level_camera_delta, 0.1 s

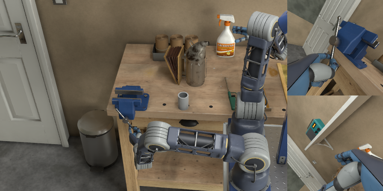R 361 1065 1673, -100 0 6, 6 -8 100, 81, tips 13 -10 103, 18 89 104, 3 90 105, -11 90 102. L -104 1458 1467, 45 13 88, 89 -5 -45, 0, tips 28 -66 80, 22 -101 98, 4 -34 54, -8 -32 49. Camera 2328, -4 64 76, 100 6 0

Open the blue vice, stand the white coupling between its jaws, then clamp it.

R500500500500500500500 L522452496500501500500t500499500i498512505m500500500r500500500
